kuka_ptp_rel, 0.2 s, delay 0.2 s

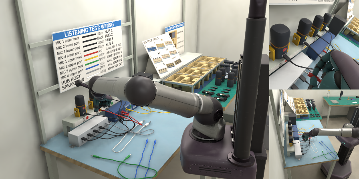R joints -48 63 -79 95 33 43 69, 591 -125 158, 26 -6 -96, -1 -100 6, 0, tips 18 36 106, 19 54 108, 7 45 62, -11 43 56, -22 42 51. Torso joints 626. Base. Camera 62 1009 729, 26 -90 -35, -96 -27 -4

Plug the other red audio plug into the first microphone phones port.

PTP_REL {A1 2.96, A2 0.81, A3 0.59, A4 -4.01, A5 -0.09, A6 4.27, A7 2.11}
